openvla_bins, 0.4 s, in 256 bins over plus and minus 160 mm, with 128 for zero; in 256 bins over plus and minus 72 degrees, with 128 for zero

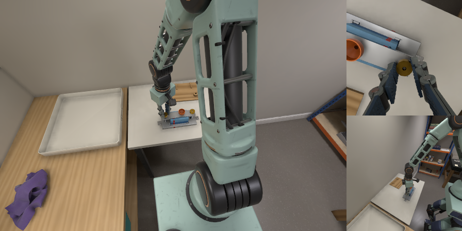R -42 -12 759, 1 57 82, -70 59 -41, 25. Base. Camera 713, 0 -56 -83

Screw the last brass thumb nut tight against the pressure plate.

128 128 128 129 179 204 0 128 128 128
